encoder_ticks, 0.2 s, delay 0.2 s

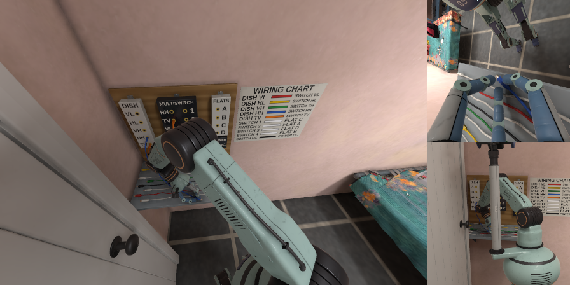R joints -24 50 87 -16 79 -10, 378 116 873, -49 -46 -74, 54 51 -67, 17, tips 0 -16 146, 15 8 146, -14 8 146. Torso joints 288. Base. Head -25 43. Camera 47 175 1544, 66 -31 -69, -42 -91 0
1778,2612,3034,1871,2941,1934,17,0,-16,146,15,8,146,-14,8,146,288,0,0,2048,1765,2543

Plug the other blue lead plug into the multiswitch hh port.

1774,2602,3041,1874,2947,1936,18,0,-16,147,15,8,147,-15,8,146,288,0,0,2048,1765,2543
